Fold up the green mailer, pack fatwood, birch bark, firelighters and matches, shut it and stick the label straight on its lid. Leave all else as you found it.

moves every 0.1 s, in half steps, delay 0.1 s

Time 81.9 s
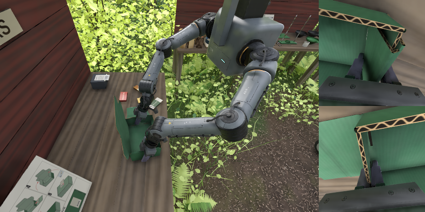C546 R467711413464593489525499403007e511614485 L482711354467594492524500403040e566610334

R505516505
R507520507
R511526508
R513532508
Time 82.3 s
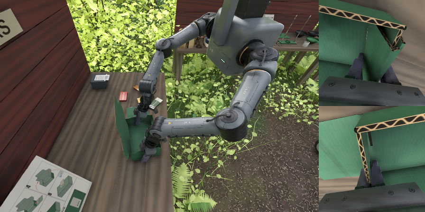C546 R467712413464593489525498403007e511614485 L482711353467594492524500403040e566610334

R515538510
R517536509
R517534511
hold
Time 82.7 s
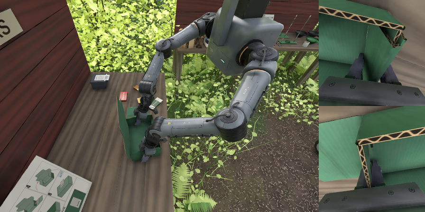C546 R467713414464593490524498403007e511615485 L481711353467594492524500403040e566610334

hold
hold
R508504503500500500500
hold
hold
